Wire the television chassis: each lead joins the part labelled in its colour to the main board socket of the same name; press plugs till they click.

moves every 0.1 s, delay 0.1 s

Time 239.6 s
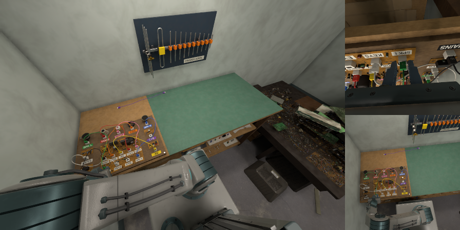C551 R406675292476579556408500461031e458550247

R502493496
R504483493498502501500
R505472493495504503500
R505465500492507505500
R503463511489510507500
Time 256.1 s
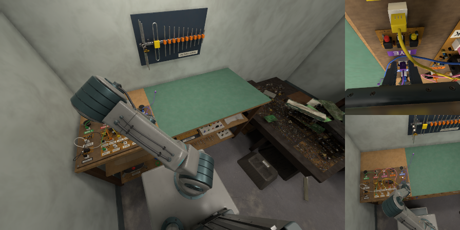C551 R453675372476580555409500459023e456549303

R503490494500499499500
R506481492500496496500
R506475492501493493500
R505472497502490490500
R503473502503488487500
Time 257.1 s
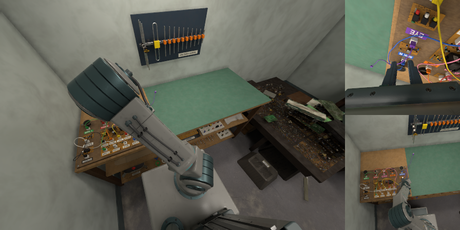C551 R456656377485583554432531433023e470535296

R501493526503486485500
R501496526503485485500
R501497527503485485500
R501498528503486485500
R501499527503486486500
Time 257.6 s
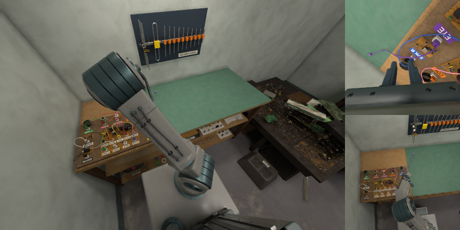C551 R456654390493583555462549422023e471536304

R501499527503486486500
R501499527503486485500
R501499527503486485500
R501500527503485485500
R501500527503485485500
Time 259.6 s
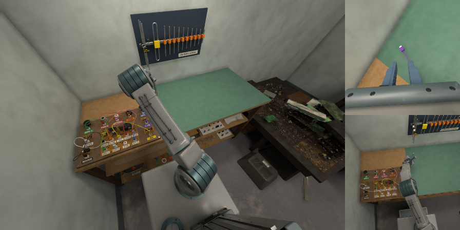C551 R457659444507567574586533462023e468561336

R499515522503486485500e484529508
R500516521503486485500e493525512
R500517520504486486500
R501518520504486487500
R500517518503488488500
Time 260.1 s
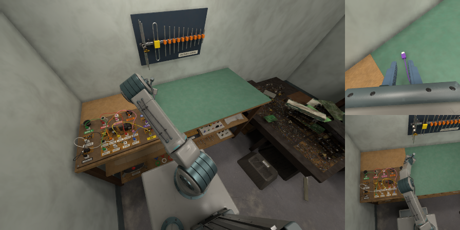C551 R458667454504561579598511486023e466573342

R500516515502491491500
R499512510501494494500
R501508506
R500504502
hold
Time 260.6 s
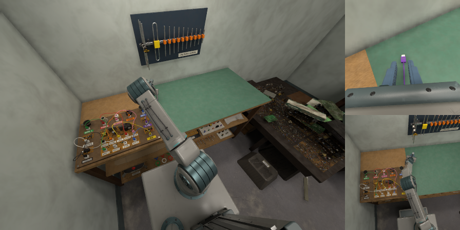C551 R458673459503560580600501496023e467579347

hold
R500500500
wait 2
R501504505499500500500
R503509511498501500500
R504516518496501500500
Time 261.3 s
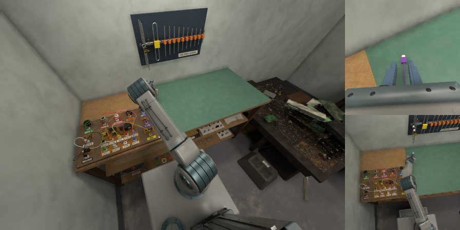C551 R458676462503561579600502494023e466583347

R501517520496501500500
R497514515497500500500
R497512509
R501508505
R502508503
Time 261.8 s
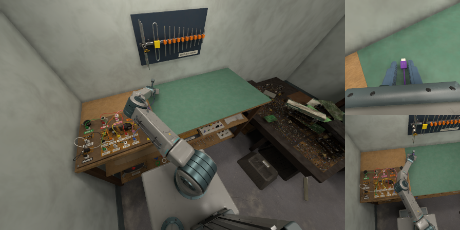C551 R458682468504564577600502494023e456604344

R500504501
hold
R500500500
R500500500500499500477
hold
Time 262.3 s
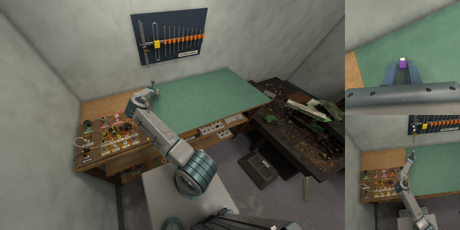C551 R458683468504564577600502494013e457604345

R501499500500500500500
hold
hold
R500496500
R500492500
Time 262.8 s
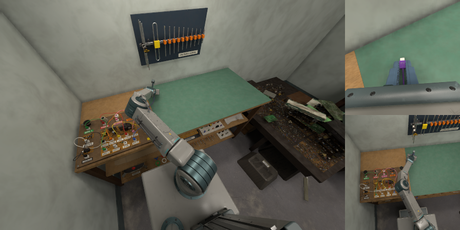C551 R459682468504564577600502494013e457604345

R500487500
R500485500
R500485500
R500488500
hold
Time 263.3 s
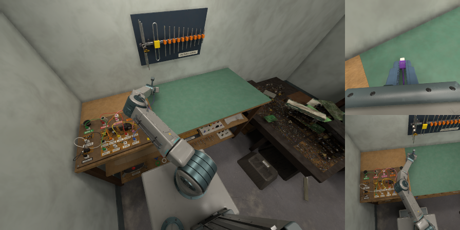C551 R458676468503564577600501494013e456600344

hold
R500500500
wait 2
R500496496500502502500
R500491491500503505500
R499484482499506509500
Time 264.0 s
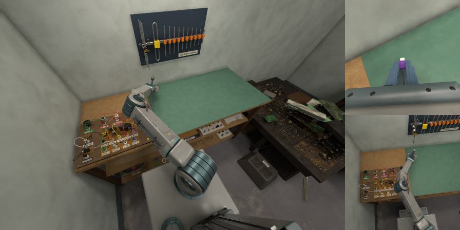C551 R458673466503564577599506491013e456597342

R500479475499509513500
R498475470499511515500e501454484
R499473467498512516500e498458479
R499474466498512516500e492466472
R499474467498512517500e494467471
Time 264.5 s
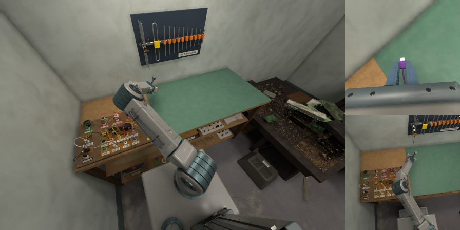C551 R457661452500566575592529474013e455576333

R499473467498512517500
R500472468498512516500
R500472467498512516500
R500473468497513516500
R499473468497513516500
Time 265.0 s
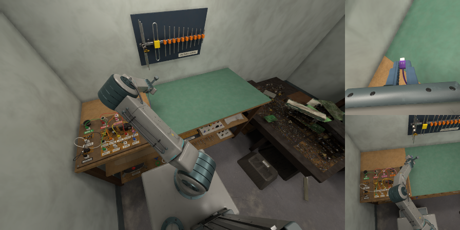C551 R457648436497568573573551455013e460556321

R499472468498513516500
R497477465497512516500
R494481463497512516500
R494486463497513516500
R490492461497513516500
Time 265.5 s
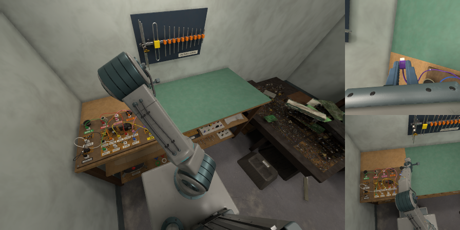C551 R455636418493570571544566439013e471539310

R488498460497513515500
R487503460496513515500
R487506460496513515500
R486508461496513516500
R485509461496513515500
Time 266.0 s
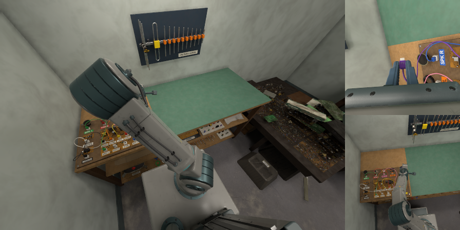C551 R449637398490572568510569428013e466537293

R485509461496514515500
R486509461496514515500
R485509461496513515500
R484509461496513515500
R486510461495513515500
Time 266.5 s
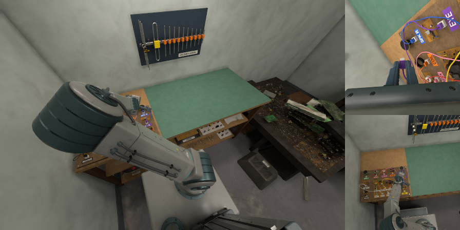C551 R441641379487574566475562426013e463538277

R486509460495514515500
R485509460495513514500
R485509461495513514500
R485510461495514514500
R485509461495514515500
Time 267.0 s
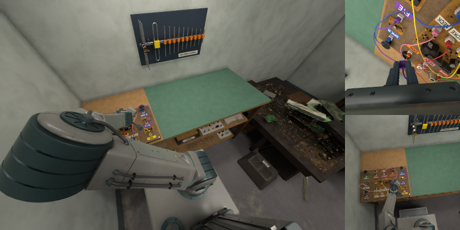C551 R434646359484575564444546431013e463539263

R485510461495514514500
R486511462494514514500
R486513463494514514500
R487517465494513514500
R488522467495513514500
